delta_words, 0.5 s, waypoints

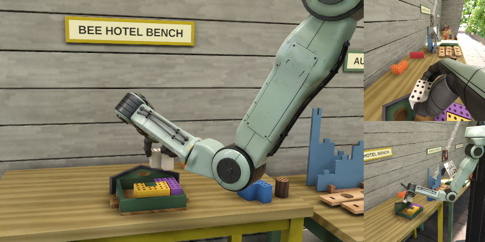R -61 317 1165, -17 80 58, 96 -1 29, 61, tips 20 15 149, 31 95 150, 9 95 150, -14 51 67. Base. Camera 460, 0 18 98, 100 -2 0

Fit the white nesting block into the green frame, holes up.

R left 95 down 15 near 27 cw 3 close 15t502530495i499485498m499484496r500500500
